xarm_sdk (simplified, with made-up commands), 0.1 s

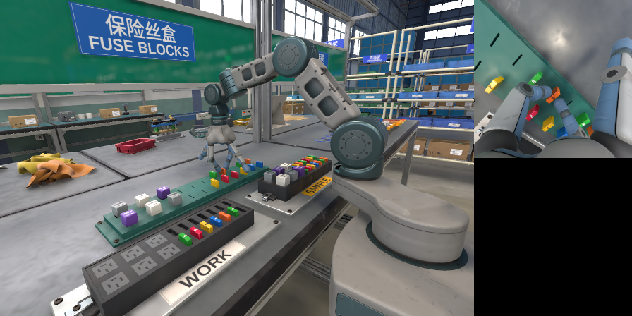R 637 -71 53, 0 0 -100, -5 -100 0, 14, tips 0 -17 157, 124 0 138, 0 17 158, -124 0 138. Base. Camera 69 504 326, 62 -73 -29, -77 -64 -4
arm.set_servo_cartesian([637.4, -71.3, 53.1, -179.9, 0.1, -3.1])
arm.set_gripper_position(77)
arm.move_thumb(0.0, -16.5, 157.4)
arm.move_index(124.0, 0.0, 138.2)
arm.move_middle(0.0, 16.9, 157.6)
arm.move_ring(-123.7, 0.0, 138.5)
base.move(0.0, 0.0, 0.0)

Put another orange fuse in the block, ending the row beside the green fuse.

arm.set_servo_cartesian([637.4, -71.3, 51.0, -179.9, 0.0, -3.1])
arm.set_gripper_position(28)
arm.move_thumb(0.0, -11.5, 157.4)
arm.move_index(123.6, 0.0, 138.4)
arm.move_middle(0.0, 11.9, 157.6)
arm.move_ring(-123.9, 0.0, 138.1)
